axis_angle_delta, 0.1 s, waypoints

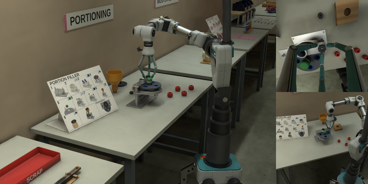R 487 -96 156, 0 0 -100, -95 -31 0, 39, tips 0 -26 200, 22 13 200, -23 13 199. Base. Camera 655 2279 900, -4 -94 -34, -100 4 0

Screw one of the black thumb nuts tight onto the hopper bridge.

position: -0.1 0.0 0.1; rotation: 0.00 0.00 1.00 59.4; gripper: 3.8; thumb: 0.0 0.0 0.0; index: 0.0 0.0 0.0; middle: 0.0 0.1 0.0
base: 0.0 -0.1 0.0
